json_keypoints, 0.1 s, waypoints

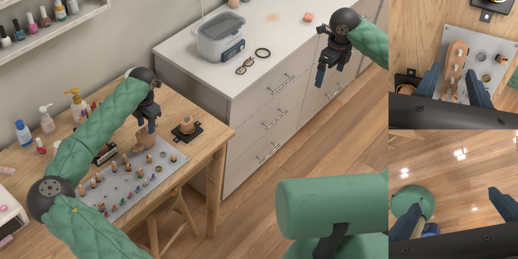R 464 -630 268, 0 0 -100, 0 -100 0, 110. L 822 -128 103, 0 0 -100, -100 -7 0, 43. Base. Camera -106 528 1313, 49 -47 -74, -68 -73 1
{"right": {"points": [463.7, -630.6, 388.0, 463.6, -565.3, 268.1, 463.6, -695.3, 267.8]}, "left": {"points": [822.5, -128.5, 223.2, 790.6, -130.6, 103.3, 853.3, -126.2, 103.1]}, "base": [0.0, 0.0, 0.000]}

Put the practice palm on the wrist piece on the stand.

{"right": {"points": [463.9, -630.8, 387.6, 463.9, -565.7, 267.7, 463.9, -695.7, 267.5]}, "left": {"points": [820.8, -128.2, 192.5, 789.7, -130.1, 72.4, 852.4, -125.6, 72.6]}}
